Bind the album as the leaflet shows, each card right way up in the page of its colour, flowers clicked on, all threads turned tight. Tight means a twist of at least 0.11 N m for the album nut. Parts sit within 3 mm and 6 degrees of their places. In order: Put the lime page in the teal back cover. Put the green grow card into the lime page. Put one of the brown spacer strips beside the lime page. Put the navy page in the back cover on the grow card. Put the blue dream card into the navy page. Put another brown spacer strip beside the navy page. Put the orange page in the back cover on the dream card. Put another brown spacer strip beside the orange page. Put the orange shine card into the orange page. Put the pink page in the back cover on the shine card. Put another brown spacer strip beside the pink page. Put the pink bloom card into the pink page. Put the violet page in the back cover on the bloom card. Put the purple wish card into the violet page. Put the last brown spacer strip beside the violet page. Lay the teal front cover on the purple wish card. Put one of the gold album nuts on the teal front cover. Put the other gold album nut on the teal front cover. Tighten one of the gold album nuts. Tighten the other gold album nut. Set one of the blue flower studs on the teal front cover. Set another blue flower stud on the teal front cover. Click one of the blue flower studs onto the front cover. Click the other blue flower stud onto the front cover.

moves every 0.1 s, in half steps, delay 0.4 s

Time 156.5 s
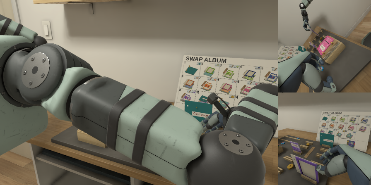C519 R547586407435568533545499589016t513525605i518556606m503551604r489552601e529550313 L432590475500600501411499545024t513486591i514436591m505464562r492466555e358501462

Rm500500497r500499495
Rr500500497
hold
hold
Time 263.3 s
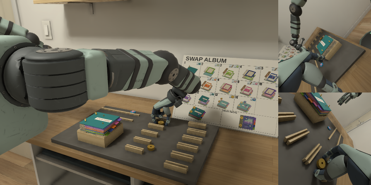C519 R520612472500600500410500543023t513515605i513564605m505537563r492534555e516540404 L423586479501600501411500546081t513511603i520411604m505411605r492466555e351500460

Rt500505500i500494500
Rt500500499i501493500
Rt500504499i501494498m500500499
Rt500508498i501490497m500500498r500500498
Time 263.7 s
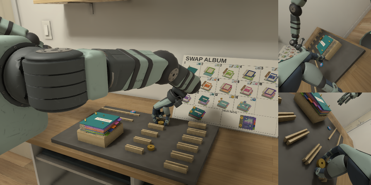C519 R520612472500600500410500543015t513520605i513559606m505537563r492534555e516540404 L423586479501600501411500546081t513511603i520411604m505411605r492466555e351500460

Rt501513497i501489496m500500497
Ri501490497r500500497
Rt502513497i502489497m500500497
Rr500500498
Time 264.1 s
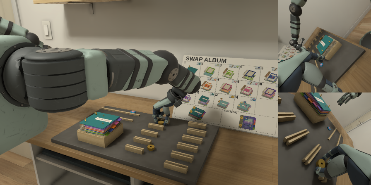C519 R520612472500600500410500543012t513521604i513555606m505537563r492534555e516540404 L423586479501600501411500546081t513511603i520411604m505411605r492466555e351500460

R498496496m500500497r500500498
R498484496
R494466498m500500497r500500498
R476446494502502500500
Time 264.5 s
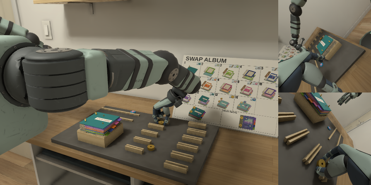C519 R520612472500600500410500543010t512523604i513554605m505537559r492534552e516540404 L423586479500600501411500546081t513511603i520411604m505411605r492466555e351500460

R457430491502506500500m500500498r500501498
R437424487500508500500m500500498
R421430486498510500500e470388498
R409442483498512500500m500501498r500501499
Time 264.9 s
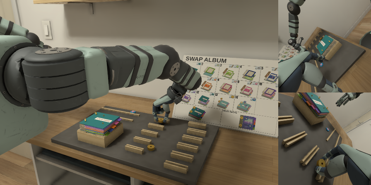C519 R520608472500600500410500543010t513523604i513554606m505537556r492534550e517536404 L423586479500600501411500546081t513511603i520411604m505411605r492466555e351500460

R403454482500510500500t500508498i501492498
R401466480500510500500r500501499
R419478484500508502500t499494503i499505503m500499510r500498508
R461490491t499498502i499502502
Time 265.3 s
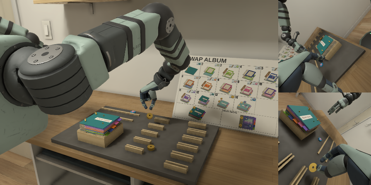C519 R505593470500600501413500550000t514531603i514546603m505537553r492535548e513510404 L423586479501600500411500546081t513511603i520411604m505411605r492466555e351500460

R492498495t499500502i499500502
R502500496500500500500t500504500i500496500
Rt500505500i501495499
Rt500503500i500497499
